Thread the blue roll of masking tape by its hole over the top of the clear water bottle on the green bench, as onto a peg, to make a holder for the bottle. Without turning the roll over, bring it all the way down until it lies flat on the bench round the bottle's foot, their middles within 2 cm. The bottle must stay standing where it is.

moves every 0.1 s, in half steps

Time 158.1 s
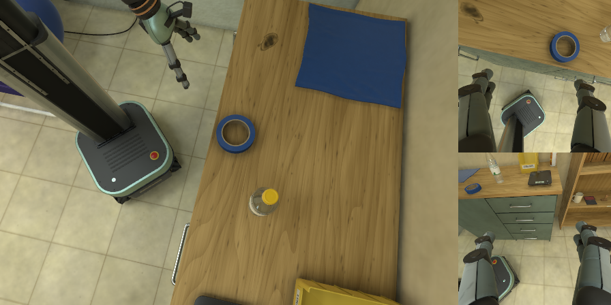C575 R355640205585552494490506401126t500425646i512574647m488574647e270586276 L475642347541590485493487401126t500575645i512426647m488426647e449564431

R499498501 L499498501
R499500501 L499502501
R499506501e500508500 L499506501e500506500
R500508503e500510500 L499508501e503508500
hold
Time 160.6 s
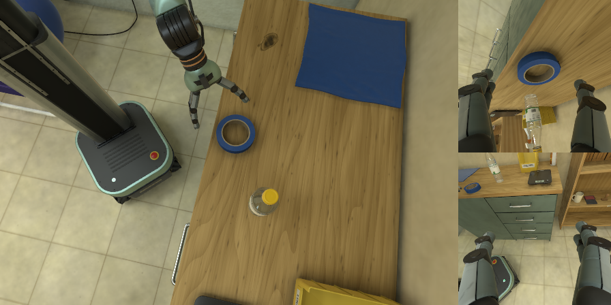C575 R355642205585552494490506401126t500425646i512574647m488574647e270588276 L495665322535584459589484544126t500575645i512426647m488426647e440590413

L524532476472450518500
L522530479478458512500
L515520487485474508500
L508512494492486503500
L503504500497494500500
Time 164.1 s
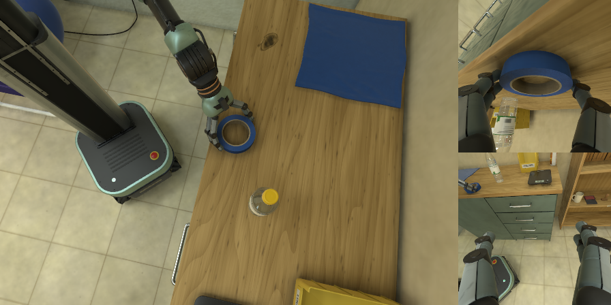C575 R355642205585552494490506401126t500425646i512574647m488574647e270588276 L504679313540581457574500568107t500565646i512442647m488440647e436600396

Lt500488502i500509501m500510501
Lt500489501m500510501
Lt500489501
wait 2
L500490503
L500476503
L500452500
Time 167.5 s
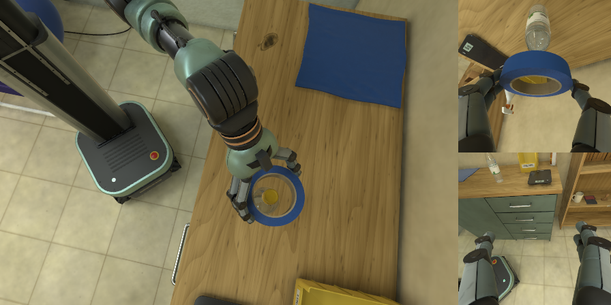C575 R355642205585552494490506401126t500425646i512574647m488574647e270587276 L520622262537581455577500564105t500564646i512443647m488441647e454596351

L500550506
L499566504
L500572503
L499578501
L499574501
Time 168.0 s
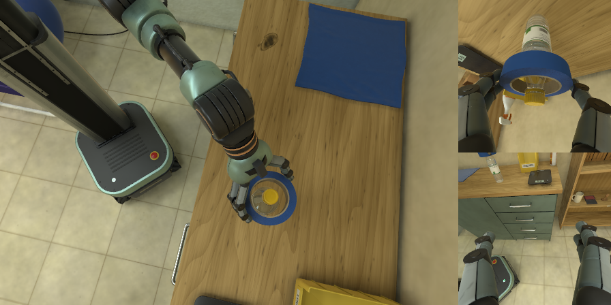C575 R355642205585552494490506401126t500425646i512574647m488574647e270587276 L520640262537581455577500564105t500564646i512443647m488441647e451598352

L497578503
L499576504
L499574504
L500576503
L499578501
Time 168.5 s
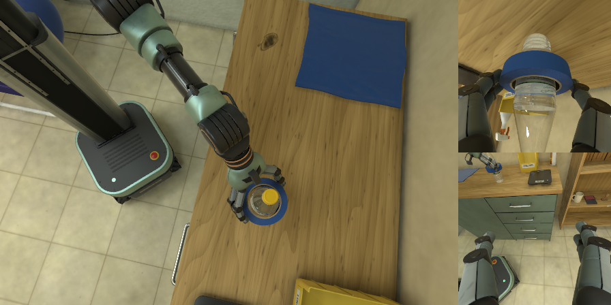C575 R355642205585552494490506401126t500425646i512574647m488574647e270587276 L520661263537582455577500563105t500564646i512443647m488441647e448599349

L499576501
L500564503
L500554503
L499538501
L497524503
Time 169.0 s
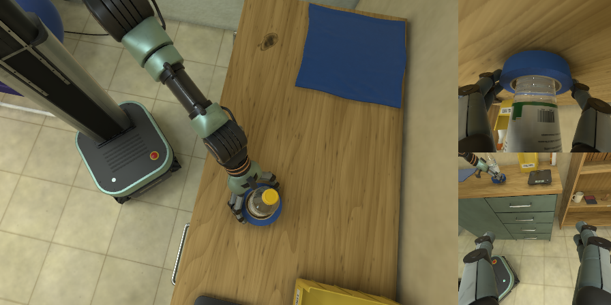C575 R355642205585552494490506401126t500425646i512574647m488574647e270587276 L520678262537581455577500563105t500564646i512443647m488441647e450596343

L500510503
L500502503
Lt500488501i500509500m500510501
Li500506500m500511501
L500500503
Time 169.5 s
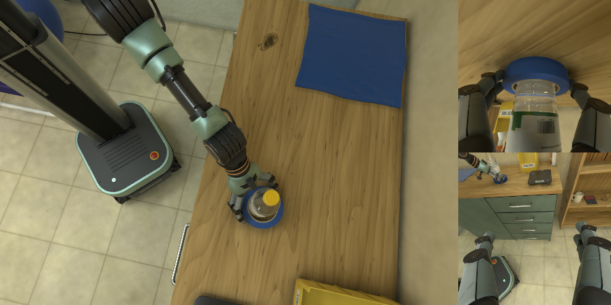C575 R355642205585552494490506401126t500425646i512574647m488574647e270587276 L520679263537581455577500564100t500562646i512447647m488442647e450595341

hold
hold
Lt500492501i500504500m500509500
Lt500497500i500501500m500503500
Lt500501500i500499500m500499500
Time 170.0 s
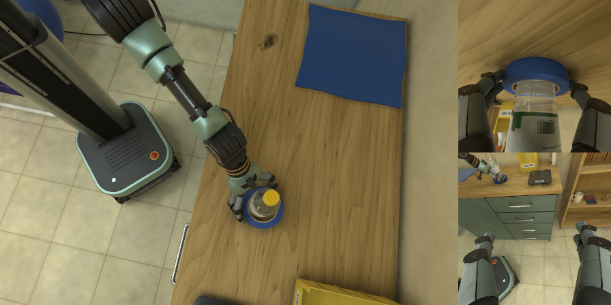C575 R355642205585552494490506401126t500425646i512574647m488574647e270587276 L520679263537581455577500564101t500562646i512447647m488441646e450595341

L500498503t500502500i500498500m500498500
L496492507t500503500i500496500m500497500
L491480513t500504500i500495500m500496500
L483462525t500510500i500485500m500488500
L475444534499500501500t500510500i500487501m500489500
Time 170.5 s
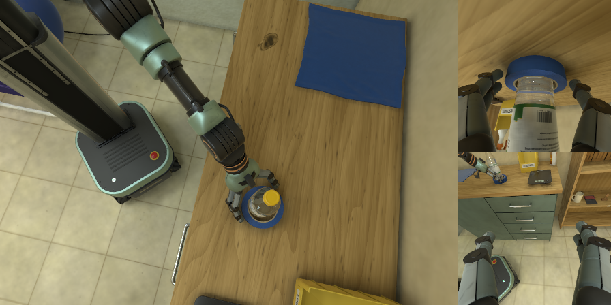C575 R356642205585552494490506401126t500425646i512574647m488574647e270587276 L518675265537581455577500564115t500569645i512439647m488434647e448599347

L465428544i500487500m500492500
L460420550t500502500m500497500
L460418553i500497499
L462424550
L466436542
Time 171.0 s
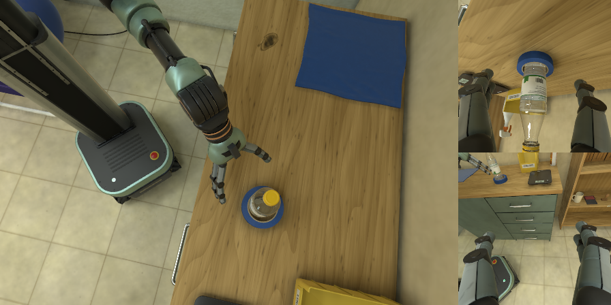C575 R355642205585552494490506401126t500425646i512574647m488574647e270587276 L509658276537581455577501564126t500575645i512426647m488426646e441604368

L473450535
L484468523
L492484512
L496492504
hold
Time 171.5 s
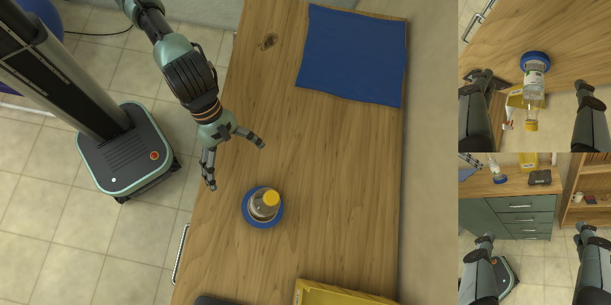C575 R355642205585552494490506401126t500425646i512574647m488574647e270587276 L504648282536581455577501564126t500575645i512426646m488426646e440604376

hold
hold
hold
hold
hold
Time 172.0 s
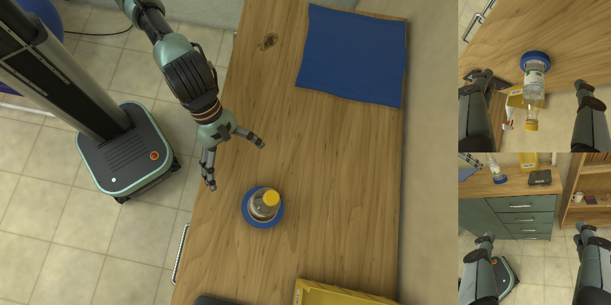C575 R355642205585552494490506401126t500425646i512574647m488574647e270587276 L504648282536581455577501564126t500575645i512426646m488426646e440604376

hold
hold
hold
hold
hold
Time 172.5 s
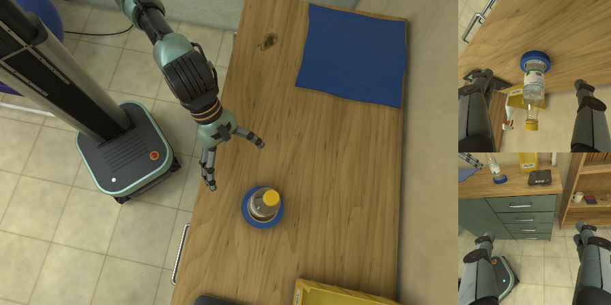C575 R355642205585552494490506401126t500425646i512574647m488574647e270587276 L504648282536581455577501564126t500575645i512426646m488426646e440604376

done
